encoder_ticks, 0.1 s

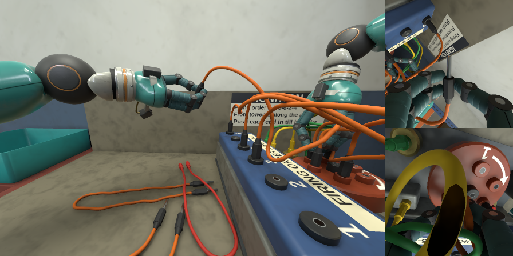R joints 99 81 -94 93 -57 75 15, 458 -308 961, -13 29 -95, -98 -18 9, 3, tips 0 -12 144, 12 8 146, -12 7 147. L joints 57 46 -42 111 66 -19 -131, 528 -44 1084, 45 -89 -5, 68 31 66, 9, tips 0 13 144, 12 -13 146, -12 -12 146. Torso joints 469. Base. Head -4 13. Camera 199 -6 1071, 97 -7 -23, -7 -100 0
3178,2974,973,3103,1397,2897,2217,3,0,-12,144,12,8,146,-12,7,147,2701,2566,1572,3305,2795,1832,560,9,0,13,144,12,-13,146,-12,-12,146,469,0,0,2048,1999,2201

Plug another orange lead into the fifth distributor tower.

3169,2971,971,3101,1397,2887,2211,0,0,10,133,12,-10,137,-12,-12,137,2709,2565,1571,3301,2799,1832,559,0,0,1,139,12,-4,142,-12,-2,142,468,0,0,2048,1999,2201
